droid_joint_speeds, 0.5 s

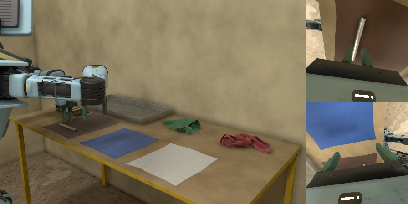R joints 111 61 -83 119 88 -93 -33, 438 -287 931, 0 0 -100, -100 -1 0, 110. L joints 106 7 -91 95 79 -89 0, 427 -47 856, 0 0 -100, 100 2 0, 25. Torso joints 407. Base. Camera -407 -1411 1366, 73 64 -26, 66 -75 1

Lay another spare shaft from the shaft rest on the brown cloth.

[0.00, 0.00, 0.00, 0.00, 0.00, 0.00, 0.00, 0.00, 0.04, 0.16, 0.03, -0.05, 0.05, 0.01, 0.16, 0.78, 0.000, 0.000, 0.000, 0.000]
